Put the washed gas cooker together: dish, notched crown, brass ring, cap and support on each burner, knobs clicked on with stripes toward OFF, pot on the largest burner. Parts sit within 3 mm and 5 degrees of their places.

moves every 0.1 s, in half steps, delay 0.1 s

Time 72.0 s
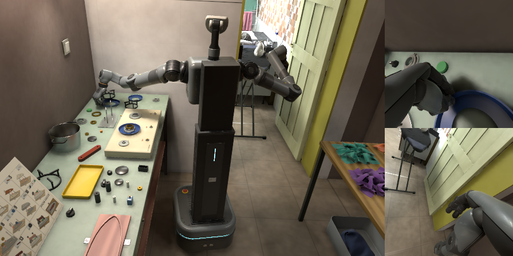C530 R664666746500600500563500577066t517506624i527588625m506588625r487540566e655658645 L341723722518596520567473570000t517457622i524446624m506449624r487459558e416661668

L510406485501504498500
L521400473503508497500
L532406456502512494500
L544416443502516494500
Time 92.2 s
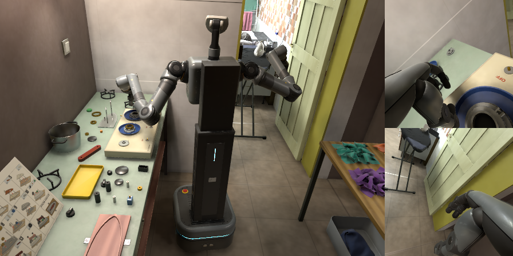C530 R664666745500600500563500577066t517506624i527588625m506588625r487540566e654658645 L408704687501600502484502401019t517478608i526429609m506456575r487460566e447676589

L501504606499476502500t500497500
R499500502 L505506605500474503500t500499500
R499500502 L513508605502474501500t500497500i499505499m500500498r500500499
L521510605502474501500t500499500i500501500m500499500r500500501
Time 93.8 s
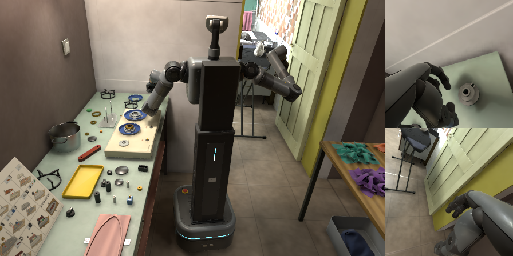C530 R664666746500600500563500577066t517506624i527588625m506588625r487540566e654658645 L431718757500600501549501413015t517475608i526432609m506456575r487460567e441694647

hold
L505504510
L509510518
L512522523
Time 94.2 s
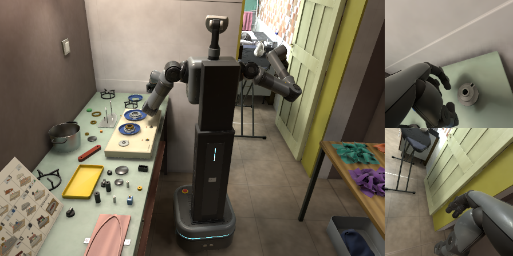C530 R664666746500600500563500577066t517506624i527588625m506588625r487540566e654658645 L432719757500600501549501413015t517475608i526432609m506456575r487460567e442694648

L513530524
R501500498 L511528518502500501500
L506526508
R500500500 L500524500
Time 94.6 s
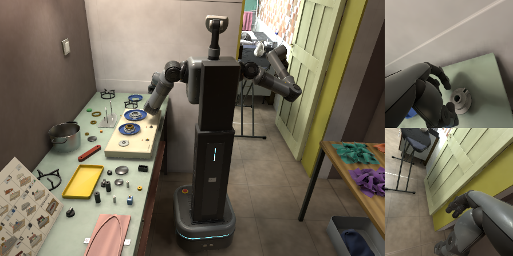C530 R664666746500600500563500577066t517506624i527588625m506588625r487540566e654658645 L434724762500600501549501413015t517475608i526432609m506456575r487460567e444694652

L498522499
L500518500
L500512500
L500506500
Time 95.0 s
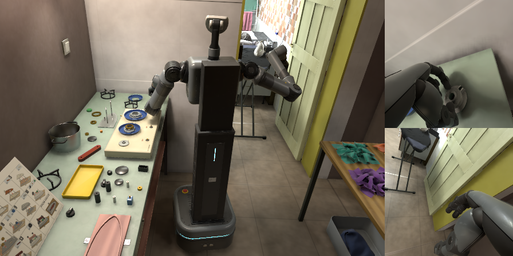C530 R664666746500600500563500577066t517506624i527588625m506588625r487540566e654658645 L434729763499600501549501413015t517475608i526432609m506456575r487460567e445695651

hold
hold
Lt500497500i500503500
Lt500495500i500505500
Li500505500
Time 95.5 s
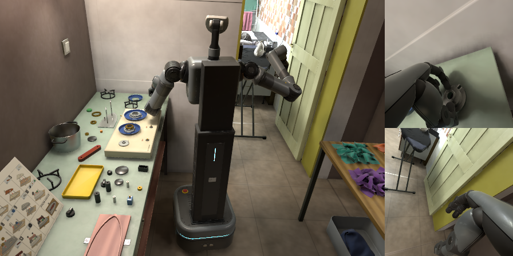C530 R664666746500600500563500577066t517506624i527588625m506588625r487540566e654658645 L434730763500600501549501413014t517475608i526432609m506456575r487460567e445695651

Li500505500
Li500505500
Lt500499500i500503500
Lt500501499i500502499r500500499
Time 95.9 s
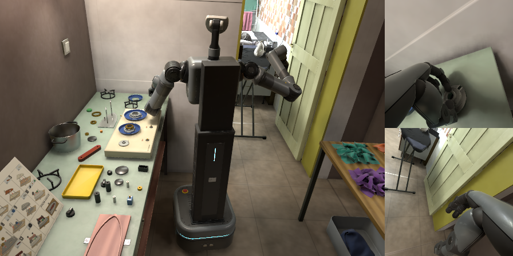C530 R664666746500600500563500577066t517506624i527588625m506588625r487540566e654658645 L434730763499600501549501413007t517470608i525438609m506456575r487460567e445695651

Lt500499498i500503498m500500498r500500498
Lm500500497r500500497
Lt501496499i500504499r500500497
Lm500500497r500500497
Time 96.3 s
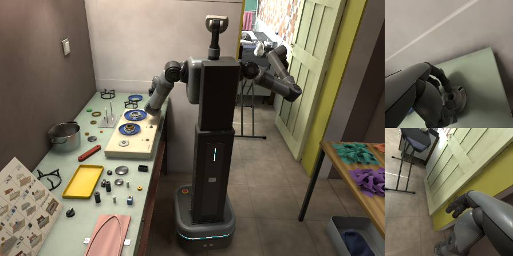C530 R664666746500600500563500577066t517506624i527588625m506588625r487540566e654658645 L434730763499600501549501413007t517471607i525440609m506456573r487460565e445695651

Lt501495499i500505498m500500497
Lt501494498i500506497m500500497r500499498
R497500500t500497500i500502500m500503500 L500500500t501493498m500500497r500499498
R489500507500494500500t500495500i500504500m500505500 L500486500
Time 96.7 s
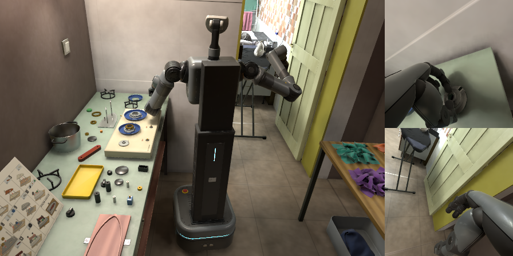C530 R664666746500600500563500577066t517506624i527588625m506588625r487540566e654658645 L434730763499600501549501413006t517471607i525440609m506456570r487459562e445695651

R480502514500488500500 L501470498500502500500t501492497i499508496m500500497r500499497
R466504521500482500500 L510456501500510500500
R454506529500476500500 L523452501500520500500t501490496i499509495m500500498
R443506533500470500500 L531458500500528500500
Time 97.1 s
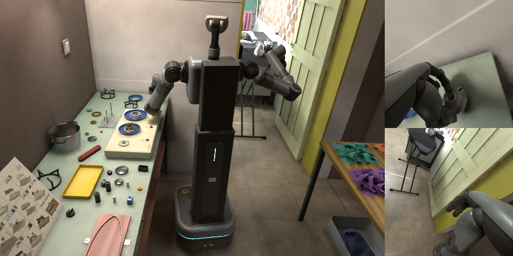C530 R660667748500600500557500582074t517501624i528592625m506592625r487540566e655658647 L435724762499600501546501411006t517471608i525440609m506456566r487458559e444694651

R436508535500466500500 L536470501500532500500i499510495m500499498r500500498
R432508534500464500500 L538482501498534499500
R430508530500464500500 L540486502500536497500
R428508526502464501500 L540482502501536498500
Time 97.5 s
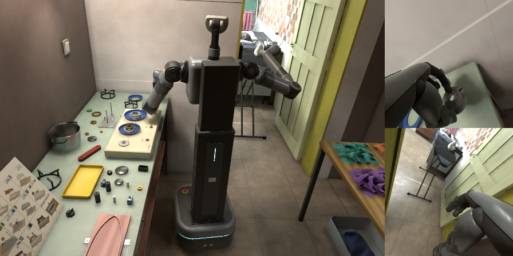C530 R647669756501600499535500594075t517501624i528592625m506593625r487540566e656656652 L443717763499600501524501403006t517470608i525440609m506455564r487458557e441693652

R428508523502464501500 L541474501500536500500
R426508519500464500500e505488522 L540470500500536500500
R426508516500464500500e505486522 L538468501501534498500
R426508513502464501500e502490523 L538468501500534497500
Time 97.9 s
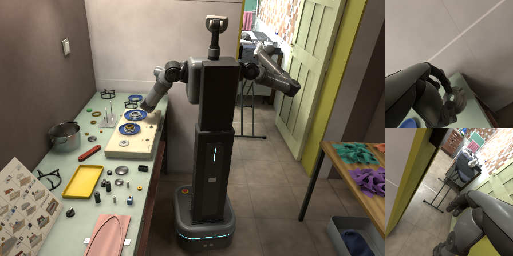C530 R631670761501600500508500600075t517501624i528592625m506593625r487540566e656654657 L452712763500600501497501400007t517471608i525440609m506455564r487458557e437690653

R423506510502464501500 L538466501498536499500
R422508505500464500500 L541466501500536500500
R422508502500464500500 L540466502500534500500
R420510498499464502500 L538468501498534499500
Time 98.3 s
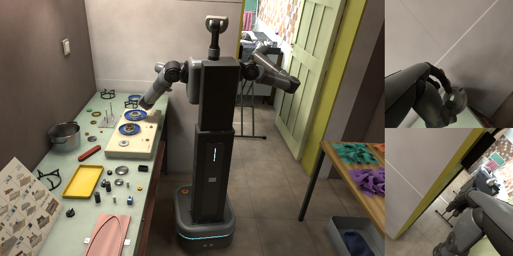C530 R614672763501600500481500598075t517501624i528592625m506593625r487540566e657652663 L461705763500600501471501404007t517471608i525440609m506455564r487458557e434687657

R419508497500464503500 L540468500500536497500
R417508492502464501500 L541468501501536498500
R417508490500464500500 L538468501500534500500
R415508485500464500500 L536470501498530499500
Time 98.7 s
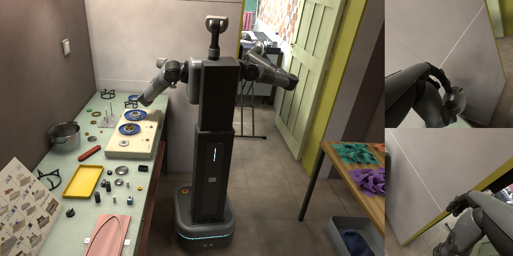C530 R596674763501600500455500589075t517501624i528592625m506593625r487540566e656650670 L469698763500600501447501416007t517471608i525440609m506455564r487458557e433684663

R415508483499464502500 L530476502498526499500
R413508479499464502500 L523482501500520500500
R413508476502464501500 L514488499500514500500
R411508472502466501500 L507494498
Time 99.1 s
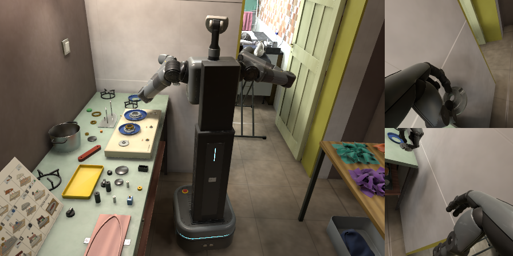C530 R578676759501600499432501574075t517501624i528592625m506593625r487540566e654649679 L476693763500600501431501428007t517471608i525440609m506455564r487458557e433681670

R409508467499466502500 Lt503489496m500500499r500499499
R409508465499464502500
R408508463500464500500
R416508463500468500500
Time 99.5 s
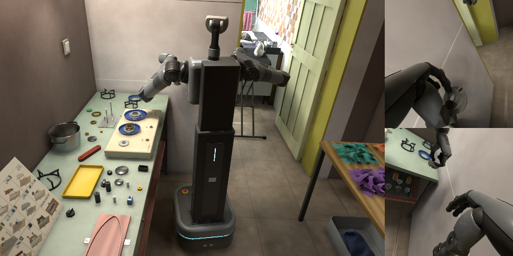C530 R558678752500600500415501553075t517501624i528592625m506593625r487540566e648653689 L477692763500600500429501430007t517470608i525440609m506455563r486457556e433680670

R428506467500472503500
R448504474500480503500 L500498500
R467502483500488500500
R487500491500494500500
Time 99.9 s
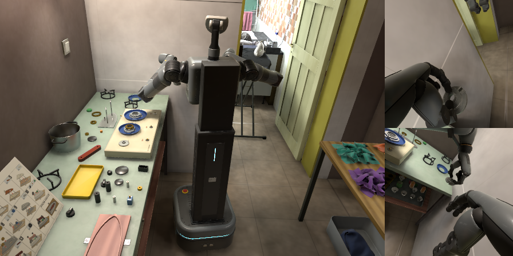C530 R542679746500600500406500534075t517501624i528592625m506593625r487540566e641657699 L477692763501600500429501430006t517470608i525440610m506455563r486457556e433680670

R497500497 L502500501
hold
hold
R499500502 L498500499
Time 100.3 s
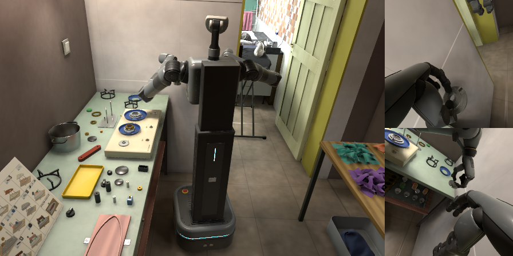C530 R540679744500600500405500532075t517501624i528592625m506593625r487540566e640657700 L477692764501600500429501430006t517470608i525440610m506455563r486457556e433680671

hold
B500500502
B500500508
B500500518
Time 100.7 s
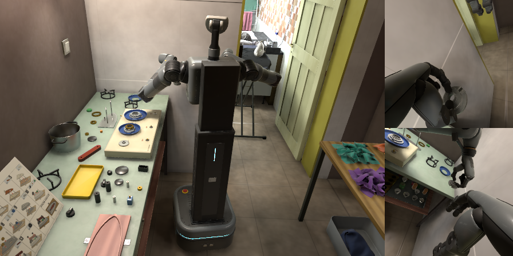C530 R540679745500600500405500532075t517501624i528592625m506593625r487540566e640657700 L477692763501600500429501429006t517470608i525440610m506455563r486457556e433680670

B500500529
L496500499 B500500539
B500500547
R497500497 B500500554
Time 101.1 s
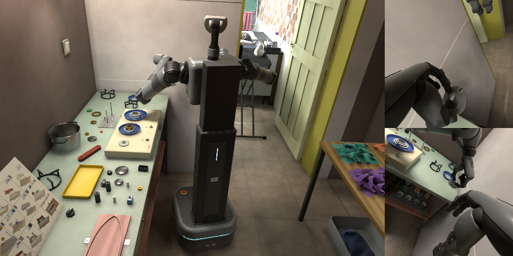C530 R529679745500600500403500523075t517501624i528592625m506593625r487540566e634657708 L464692757500600500436501423006t517470608i525440610m506455563r486457556e430680663

L500498497 B500500560
R498498499 B500500566
B500500571
L498500499 B501500576
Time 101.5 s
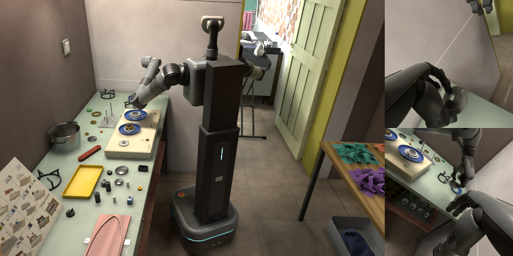C530 R508679741500600500400500504075t517501624i528592625m506593625r487540566e618657724 L442692742500600501451501413006t517470608i525440610m506455563r486457556e426680643

B501500579
B500500581
B500500582
B500500582
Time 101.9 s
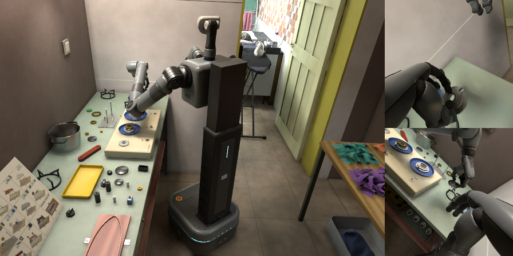C530 R482679732500600500402500481075t517501624i528592625m506593625r487540566e594657741 L418692717500600501473501404006t517470608i525440610m506455563r486457556e426680617

B500500581
R500500500 B501500578
B501500574
B500500569
